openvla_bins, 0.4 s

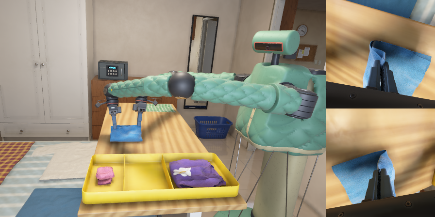R -140 91 1296, -9 99 -9, 28 -6 -96, 3. L -274 106 1265, 11 99 -5, -21 7 98, 5. Base. Camera 546, 7 -96 -28

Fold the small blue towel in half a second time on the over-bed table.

121 138 151 115 127 123 10 123 136 145 114 131 125 0 128 128 128
